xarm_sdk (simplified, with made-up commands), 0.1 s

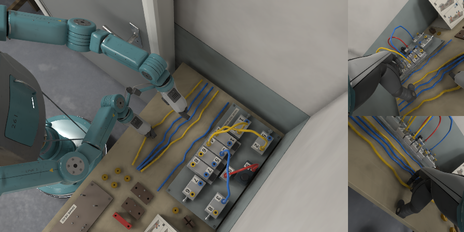R 504 -10 3, 0 0 -100, 77 -64 0, 35, tips 15 13 111, 15 82 112, 6 43 74. L 635 17 187, 0 0 -100, -72 69 0, 35, tips 15 -12 111, 15 -82 112, 6 -44 74. Base. Camera 630 -332 1406, 0 26 -97, 100 -4 -1
right.set_servo_cartesian([503.5, -10.1, 3.0, -179.9, 0.0, 50.1])
right.set_gripper_position(307)
right.move_thumb(14.9, 12.9, 111.1)
right.move_index(15.3, 81.7, 112.1)
right.move_middle(6.2, 43.4, 74.1)
left.set_servo_cartesian([635.2, 16.6, 186.9, 179.9, 0.1, -133.8])
left.set_gripper_position(313)
left.move_thumb(15.4, -12.3, 110.6)
left.move_index(14.8, -81.7, 111.8)
left.move_middle(6.3, -43.7, 74.3)
base.move(0.0, 0.0, 0.0)

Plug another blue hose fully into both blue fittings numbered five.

right.set_servo_cartesian([476.6, 12.9, 3.0, -179.8, 0.0, 50.1])
right.set_gripper_position(302)
right.move_thumb(15.3, 13.2, 110.2)
right.move_index(15.0, 81.1, 112.0)
right.move_middle(6.2, 43.5, 74.6)
left.set_servo_cartesian([635.3, 16.6, 187.0, 179.9, 0.1, -133.8])
left.set_gripper_position(312)
left.move_thumb(15.0, -12.3, 110.5)
left.move_index(15.0, -81.1, 111.5)
left.move_middle(6.3, -43.7, 74.4)
base.move(0.2, 0.0, 0.0)
